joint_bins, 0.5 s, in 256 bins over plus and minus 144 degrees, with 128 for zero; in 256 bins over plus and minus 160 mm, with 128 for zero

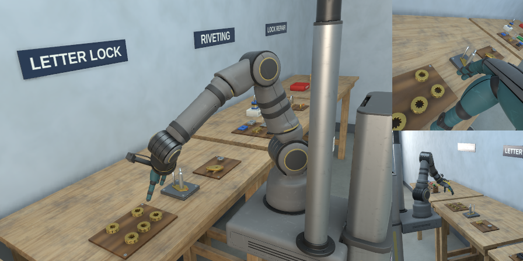R joints -37 13 21 113 -48 71 156, 370 242 151, 32 16 -93, 39 -92 -2, 81, tips 13 -10 103, 20 89 104, 6 90 105. Torso joints 566. Base. Camera -214 835 595, 55 -77 -32, -83 -56 -7

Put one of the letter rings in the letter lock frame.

125 129 127 129 127 127 129 255 128 128 128 128 128 128 128 128 128 128 128 128 128
